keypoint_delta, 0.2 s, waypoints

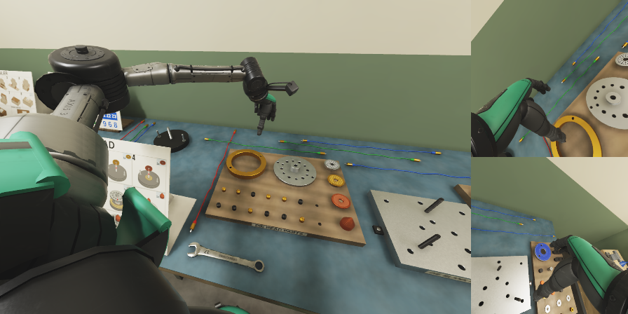R 631 217 235, 1 100 1, 74 -1 67, 96, tips 15 -12 123, 21 106 124, 4 106 125, -13 107 122, -28 104 102. L 100 326 557, -1 100 0, -48 0 -88, 96, tips 15 10 123, 23 -102 125, 6 -103 125, -10 -40 66, -22 -39 59. Base. Head 38 39. Camera 517, -2 65 76, 100 3 0

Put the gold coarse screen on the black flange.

R499500501503500498502499499t500500500i500500500r500500500l500500500 L515501491509501518492501483t500488501i500511500m500509500r500500500l501500499 B500500500 E495501
